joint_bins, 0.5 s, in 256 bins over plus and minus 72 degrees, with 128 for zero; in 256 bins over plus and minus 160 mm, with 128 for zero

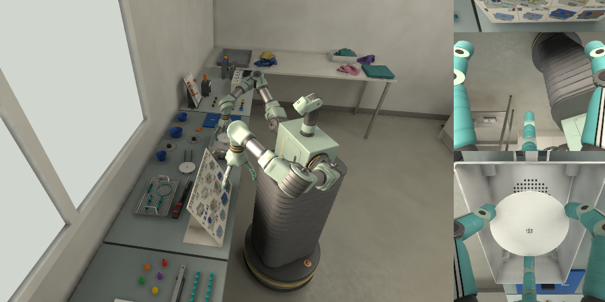R joints 18 114 -29 129 -101 81 -116, 275 -467 133, 0 0 -100, 50 -87 0, 96, tips 0 -54 147, 50 28 147, -49 28 147. L joints 122 25 -89 94 -105 127 -63, 443 91 343, 0 0 -100, 0 -100 0, 142, tips 0 82 147, 71 -41 147, -71 -41 147. Torso joints 325. Base. Camera 793 842 1143, -29 -72 -63, -93 36 2

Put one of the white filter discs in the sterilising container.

119 116 120 127 111 118 140 146 128 128 128 128 128 128 128 128 128 128 128 128 128 128 128 128 255 128 128 128 128 128 128 128 128 128 128 128 128 128
